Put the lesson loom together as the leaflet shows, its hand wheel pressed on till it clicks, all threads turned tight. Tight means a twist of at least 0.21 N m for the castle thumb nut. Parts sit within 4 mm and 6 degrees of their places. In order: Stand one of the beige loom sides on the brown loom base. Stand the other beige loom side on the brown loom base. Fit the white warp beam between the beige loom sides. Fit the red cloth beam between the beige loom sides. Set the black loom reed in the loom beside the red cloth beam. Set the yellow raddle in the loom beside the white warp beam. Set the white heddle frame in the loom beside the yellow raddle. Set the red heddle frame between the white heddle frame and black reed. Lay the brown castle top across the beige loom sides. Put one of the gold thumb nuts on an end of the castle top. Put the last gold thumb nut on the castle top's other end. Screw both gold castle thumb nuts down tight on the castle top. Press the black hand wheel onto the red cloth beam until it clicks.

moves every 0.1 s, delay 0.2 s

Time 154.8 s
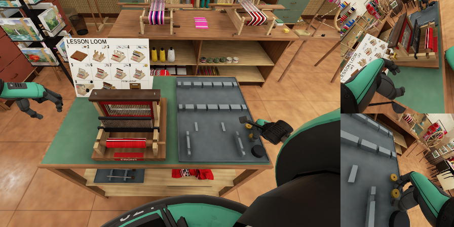C552 R591647335500600500552500585029t515524624i524568626m506569625r490540566l479540560e604571237 L389602335499600499422499438044t515483624i524424625m506423625r490460566l479461560e382561242 E480551

Rt500499500i500494500m500495500
Rt500501499i500498499m500499499
Rt500507499i499497499m500498499r500500499l500500499
Rt501514497i499497498m500497498r500500497l500500497
Rt501516496i499495498m500495498e496504498
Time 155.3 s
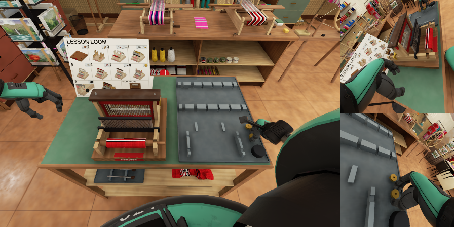C552 R591647336500600501552499585023t515524625i524563626m506563626r490540566l479540560e604571237 L389602335499600499422499438044t515483624i524424625m506423625r490460566l479461560e382561242 E480551

Rt501513496i499493498r500500497l501500497e490510494
Rt501513497i499492498m500494498r500500497l501501498e485515491
R500496500l501501498e487512492
R500490500r500500497l500500498e492507494
R499479500
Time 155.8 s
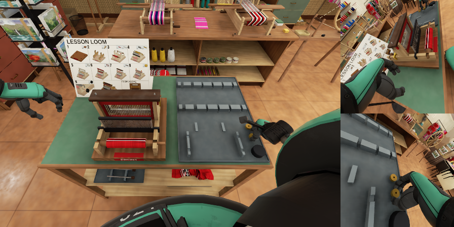C552 R591647336500600500552500585020t515528624i524564625m506563625r490540562l479540556e600575235 L389602335499600499422499438044t515483624i524424625m506423625r490460566l479461560e382561242 E480551

R498469500r500501497l500500498
R494458501500498500500
R489452503500497500500r500501498l500501498
R481451505500495500500
R473454507499493500500r499501498l500501498e512491515
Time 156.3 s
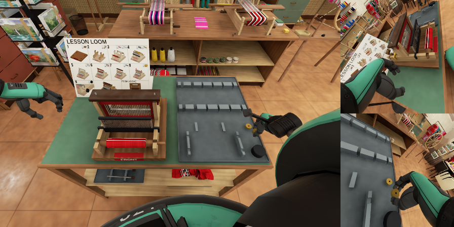C552 R590635336500600501552499586020t515528624i524564625m506563625r490541558l479540553e600574232 L389602335499600499422499438044t515483624i524424625m506423625r490460566l479461560e382561242 E480551

R466459508499490500500e512492521
R461463510500489500500e510494526
R457467511500488500500e508496532
R455470511500487500500e508494537
R454472511500486501500e506492541
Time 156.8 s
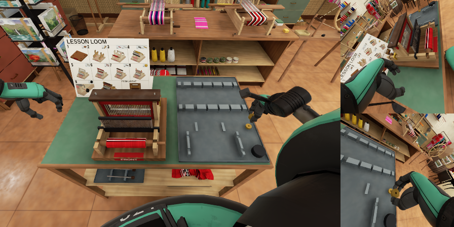C552 R576612339500600501539499592020t515528624i524564625m506563625r490542556l478542551e605570240 L389602335499600499422499438044t515483624i524424625m506423625r490460566l479461560e382561242 E480551

R454472512500487501500
R454472512500487501500
R453472512500487500500
R452474511500486500500
R452476510500487501500
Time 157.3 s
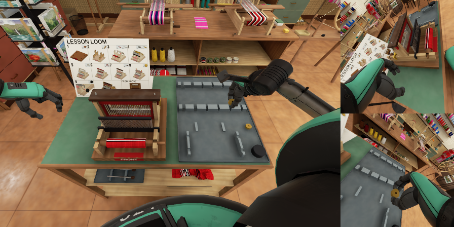C552 R553598346500600501517499599020t515528624i524564625m506563625r490542556l478542551e608566261 L389602335499600499422499438044t515483624i524424625m506423625r490460566l479461560e382561242 E480551

R451480508500487501500
R449483507500488501500
R446487505500488501500e463519537
R444491504500488501500
R443495502500488501500
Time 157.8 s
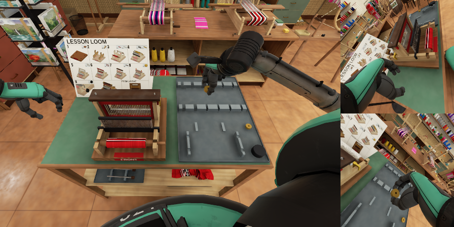C552 R528586351501600501494499600020t515528624i524564625m506563625r490542556l478542551e602562286 L389602335499600499422499438044t515483624i524424625m506423625r490460566l479461560e382561242 E480551

R444497501500488501500
R444498500501488501500
R444499500501489501500
R444500500500489501500
R445500500500489501500
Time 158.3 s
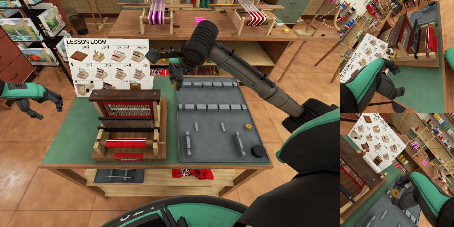C552 R499584352500600501473500596020t515528624i524564625m506563625r490542556l478542551e579571301 L389602335499600499422499438044t515483624i524424625m506423625r490460566l479461560e382561242 E480551

R445500500501489501500
R445500500501489501500t502513496r500501500
R445500500500489501500
R445499501500489501500
R445500501500490501500e459490507
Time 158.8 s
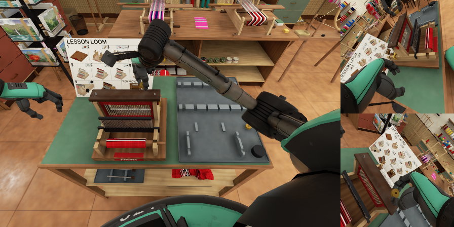C552 R471584353500600501455499589020t515528624i524564625m506563625r490542556l478542551e556572309 L389602335499600499422499438044t515483624i524424625m506423625r490460566l479461560e382561242 E480551

R445500500500490502500
R446501500500490502500
R448502500500490501500
R457505500501491501500
R467509500501493501500
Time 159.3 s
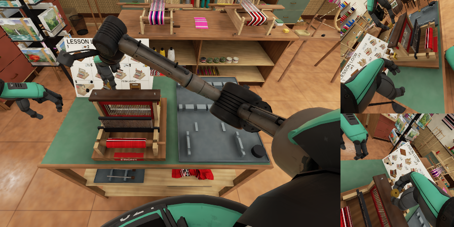C552 R442584353500600500439500579020t516528624i524564625m506563625r490543556l478542551e534567312 L389602335499600499422499438044t515483624i524424625m506423625r490460566l479461560e382561242 E480551

R481511501500496502500
R491510501
R498507501
R500503500
hold
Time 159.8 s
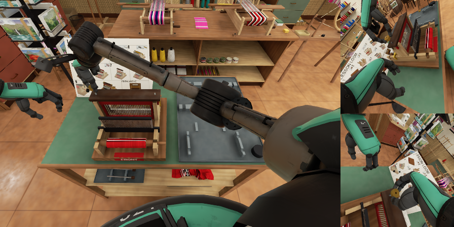C552 R427588354499600500431499572020t516528624i524564625m506563625r490543556l478542551e523564311 L389602335499600499422499438044t515483624i524424625m506423625r490460566l479461560e383561242 E480551

hold
hold
R501501500
R501502499501500499500
R501504498501500498500
R501504498501500498500
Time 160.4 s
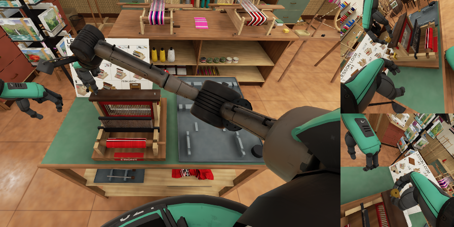C552 R427589354499600501431499572020t516528624i524564625m506563625r490543556l478542551e523565311 L389602335499600499422499438044t515483624i524424625m506423625r490460566l479461560e382561242 E480551

R501504498
R501503499
R500503500
R500503500
R500503499
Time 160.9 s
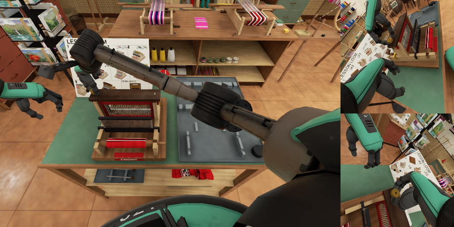C552 R428591353501600502431499572020t516528624i524564625m506563625r490543556l478542551e523565310 L389602335499600499422499438044t515483624i524424625m506423625r490460566l479461560e382561242 E480551

R500499500
hold
R500500500
hold
hold
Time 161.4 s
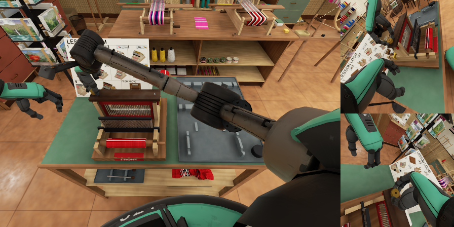C552 R428591353501600502431499572020t516528624i524564625m506563625r490543556l478542551e523565310 L389602335499600499422499438044t515483624i524424625m506423625r490460566l479461560e382561242 E480551

Rt500513497
hold
R500500499500509500500
R499500498501521500500
R499500498501535500500e480496494
R499500498500547500500e473481498
R499500498500555501500e466465501
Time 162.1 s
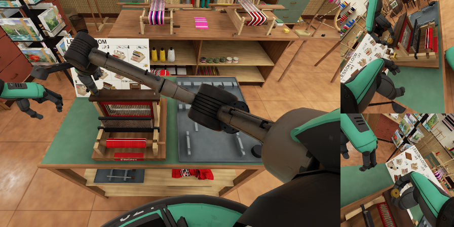C552 R427591353501600502446499584020t514528624i524564625m507563625r490543556l478542551e521566309 L389602335499600499422499438044t515483624i524424625m506423625r490460566l479461560e382561242 E480551

R499500498501556501500e459456497
R500500499501549500500t504512497m499492497e459458490
R500499499501539500500e463465485
R500499499501524500500
hold
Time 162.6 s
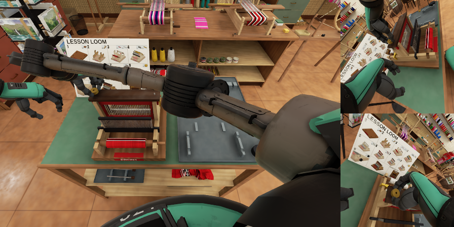C552 R427591353501600502531498595020t514528624i524564625m506564625r490543556l478542551e505550308 L389602335499600499422499438044t515483624i524424625m506423625r490460566l479461560e382561242 E480551

hold
hold
hold
R500498500e500495501
R500497500e500493502
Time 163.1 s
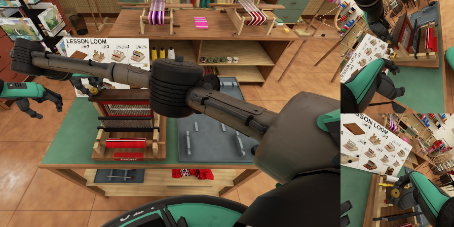C552 R427591352501600502544497590020t515528624i524564625m506563625r490543556l478542551e498545304 L389602335499600499422499438044t515483624i524424625m506423625r490460566l479461560e382561242 E480551

R500496500e500493502
R500499500e499502499
hold
hold
R500499499
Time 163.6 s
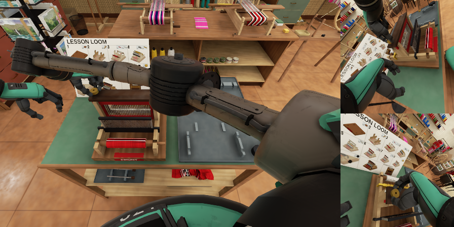C552 R427591353501600502544498590020t515528624i524564625m506563625r490543556l478542551e498544305 L389602335499600499422499438044t515483624i524424625m506423625r490460566l479461560e382561242 E480551

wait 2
R500500499499500500500t501508498i499495499m500496499
R499500500t500501500i500499500m500499500
Rt500499500i500501500m500501500
Rt500499500i500501500m500501500
Rt500498500i500502500m500502500
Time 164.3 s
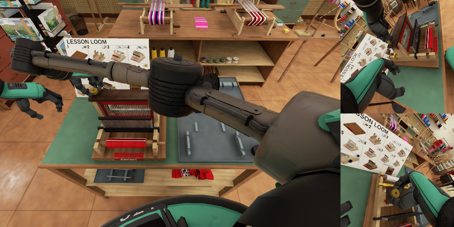C552 R427591353501600501544498590022t515527624i524565626m506564626r490543556l478542551e498544304 L389602335499600499422499438044t515483624i524424625m506423625r490460566l479461560e382561242 E480551

R500501500t500497500i500503500m500503500
Rt500493500i500508500m500509500r500499502l500499501
Rt500495500m500509499r500499504l500499503
Rm500506499r500497505l501497504
R500496500i500501500m500501500r500499506l501499505e501495502
R501491500e502491504
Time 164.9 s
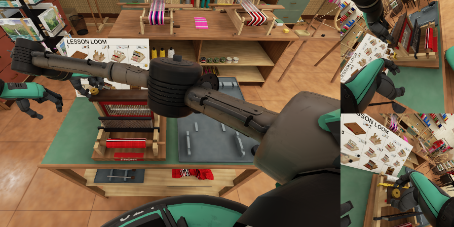C552 R427592353501600501544498590036t515521624i524572626m506572626r490542558l478541552e498544304 L389602335499600499422499438044t515483624i524424625m506423625r490460566l479461560e382561242 E480551

R507485500t500497500i500502499m500502500r500501503l500500503e510490511 L500499500
R517481499r500500502e521487521
R530482499t500498500r500500502l500500502e535486529
R543486499e547486533
R552492499499501501500e555490531
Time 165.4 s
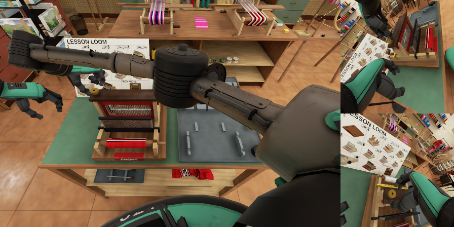C552 R430587353501600502544498590041t515518624i524575625m506575625r490541564l478539558e502540309 L389602335500600499422499438044t515483624i524424625m506423625r490460566l479461560e383561243 E480551

R556497498e557488526
R557498498e557482520
R558500497e556483515
R557500497498500499500e556482509 L504496501500498500500
R557501497e555487504 L510489504500494500500
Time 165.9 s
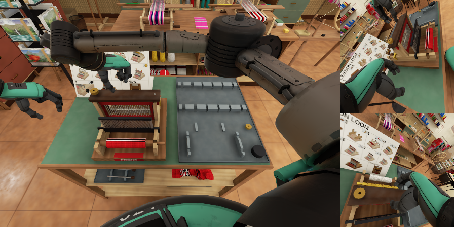C552 R455583351500600502544498590043t515518624i524576625m506576625r490541566l478539559e529533323 L389602335499600499422499438044t515483624i524424625m506423625r490460566l479461560e382561242 E480551

R557498498499500500500e556490500 L519477508500489500500
R558502498e558498495 L527471511500485500500
R558500498e555500491 L533466514500482501500
R557498499e554497486 L536462517500481501500
R557506497e556503481 L541477517499481500500
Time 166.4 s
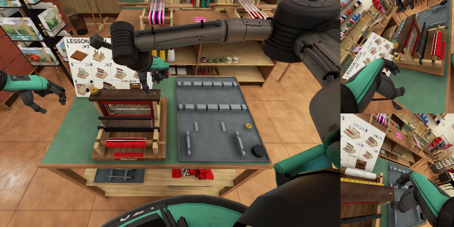C552 R484583350499600501544499590043t515518624i524576625m506576625r490541566l478539559e558528324 L396595338500600499431499428045t515483624i524424625m506423625r490460566l479461560e382560242 E480551

R555503499499501500500e555501476 L543479521501481500500
R556507499e551500472 L545490521501481500500
R555514499 L546500520500482500500
R554515500500501500500 L536505517500486500500
R553518500 L521512510500492500500
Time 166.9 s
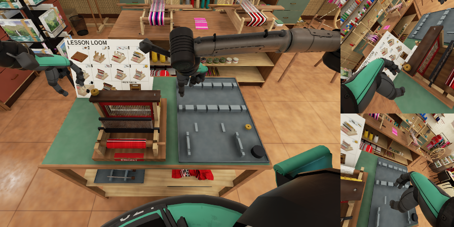C552 R513586349499600500545500589043t515518624i524576625m506576625r490541566l478539559e586529313 L417583348499600499459498409045t515483624i524424625m506423625r490460566l479461560e386559250 E480551

R551521499500502500500 L508514503
R550523499
R550524500500502499500 L499502500
R550525500500502499500
R550526501500502500500
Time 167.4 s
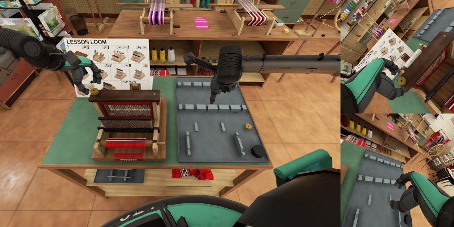C552 R540595348499600500547501588043t515518624i524576625m506576625r490541566l478539559e607531293 L427587352499600498472498404045t515483624i524424625m506423625r490460566l479461560e391562255 E480551

R550526501500502500500
R550526500500502500500
R550526500501502500500
R548527500501502500500
R546530500500502500500e505500485
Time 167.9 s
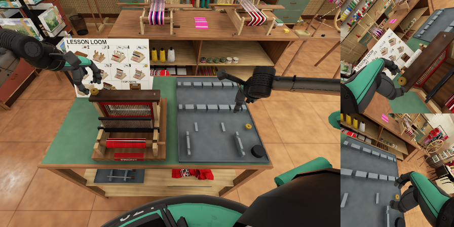C552 R565609348499600499549501587043t515518624i524576625m506576625r490541566l478539559e615530275 L427587353499600499472498404045t515483624i524424625m506423625r490460566l479461560e391562255 E480551

R540534501500502500500e502502495
R533540501e499504505
R523540500e495504512
R514538499e494507517
R507529500e494507516
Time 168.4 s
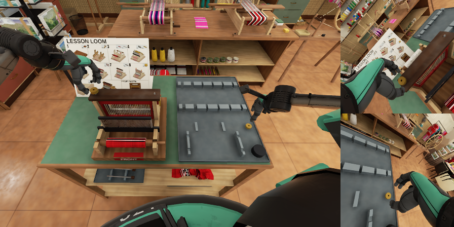C552 R587625348499600500552501585043t515518624i524576625m506576625r490541566l478539559e617529270 L427586353499600499472499404045t515483624i524424625m506423625r490460566l479461560e391561256 E480551

R503519500
R500509500
R499503499500501500500
hold
R500500500
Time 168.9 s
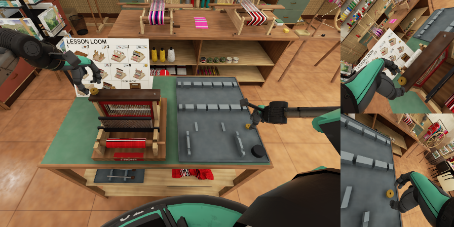C552 R592639348499600500552501585043t515518624i524576625m506576625r490541566l478539559e615532276 L427587353499600499472498404045t515483624i524424625m506423625r490460566l479461560e391562255 E480551

hold
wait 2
R499508503500499499500 L500505500
R498516505t500503500i500498500m500498500 L500511500501499499500t500497500i500502500m500502500
R498519504500499499500t500506500i500496500m500495500 L500514500t500495500i500504500m500504500
R499515502 L499512500i500504500
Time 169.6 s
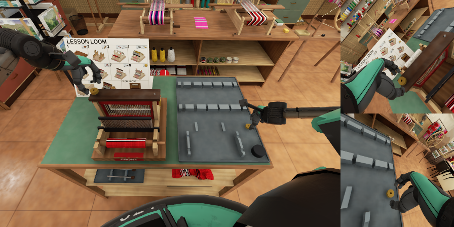C552 R591640349500600500552500585043t515518624i524576625m506576625r490541566l478539559e615533278 L427587353499600499472499404045t515483624i524424625m506423625r490460566l479461560e391562255 E480551

R500509500t500505500i500496500m500496500 L500507500t500496500i500504500m500504500
Rt500504500i500496500m500496500 Lt500497500i500504500m500504500
Rt500504500m501496500 Lt500497500i500504500m500504500
Rt500504500i500496500m501496500 Lt500497500i500504500m500504500
Rt500504500i500496500m500496500 Lt500497500i500504500m500504500
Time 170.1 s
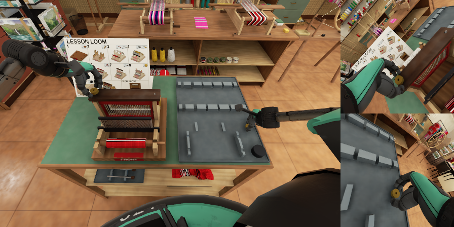C552 R591647350500600500551500586030t515525624i524570625m506570625r490541566l478539559e612535283 L427592353500600500472499404033t515477624i524429625m506429625r490460566l479461560e391564254 E480551

Rt500504500m500495500 Lt500497500i500504500m500504500
Rt500499500i500496500m500495500 Lt499497500i500504500m500504500
R500500500t501504499i499499500m500499500 Lt499497500i500504500m500504500
R500499500t501510497i499498499m500498498r500500498l501500498 Lt500499500i500504500m500499500
R500495500t501516496i499497499m499497498r500500497 Lt500497500i500501500m500501500l500500499
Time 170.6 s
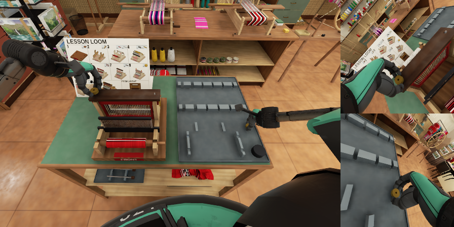C552 R591647350500600500552500586022t515527625i524566625m507565626r490541566l478539559e612535283 L427592353500600500472500404024t515473624i524435625m506434625r490460566l479461560e391564254 E480551

R500487500t501513497m500495498l501500497 Lt501492498i499502499m500503499r500499498l500500498
R499475500500499500500i499494499m500494498r500500497 Lt501491498i499503499m500505499r500500497l501500497
R497464499500498500500i499493498r500500497l501500498 Lt501494498i499503499m500503499r500500497
R493455500500496500500t500511497l500500498 Lt500493498m500503498r500500497l501499497
R488451500500494500500r500500497l500500498 Lr500500497
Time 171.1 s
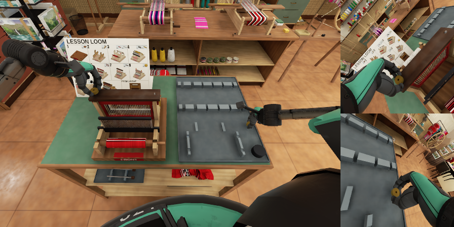C552 R591642350501600500551500586020t515530624i524567625m506566625r490541563l479539556e614533279 L427592353500600499472499404021t515472624i524436625m506435625r490460564l478461558e391564254 E480551

R481453500500490500500e509493475 Lr500500497l501500498
R475458501500486500500r500501497l500501498e505496479 Lr500500497l500500498
R471465501500483501500
R468471501500482501500 Lm500504499r500499497l500500498
R467476500500481500500r500501498l500501499
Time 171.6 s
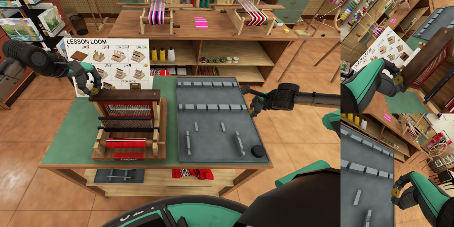C552 R583619350501600500539499592020t515530624i524566625m507565625r490541559l479540553e618529266 L427592353500600500472499404021t515472624i523436625m506435625r490460560l479460554e391564254 E480551

R466479501500481500500 Ll500499498
R467480501500481500500
R467480501500481500500 Lr499499499
R466480500500481500500
R466480500500481500500
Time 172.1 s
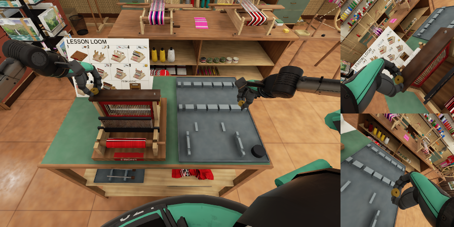C552 R567606351501600501506499600020t515530624i524566625m507565625r490542556l478541551e618527265 L427592353500600500472499404021t515472624i523436625m506435625r490459557l478459552e391564254 E480551

R467480501500481501500 Lr500498499l500499499
R467480501499481501500
R467480501500481500500
R466480500500481500500
R466481500500481500500
